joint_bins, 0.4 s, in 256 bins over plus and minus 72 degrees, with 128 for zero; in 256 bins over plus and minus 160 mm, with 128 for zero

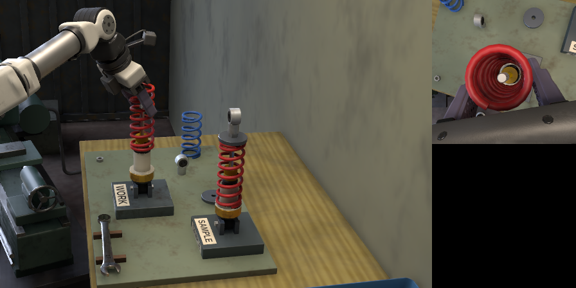R joints 72 99 -68 128 -81 73 24, 677 23 261, 40 29 -87, 58 -81 0, 55. Torso joints 671. Base. Camera 709 -1298 798, 9 90 -43, 100 -8 5

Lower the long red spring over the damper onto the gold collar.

128 127 126 129 126 127 128 106 128 128 128 128
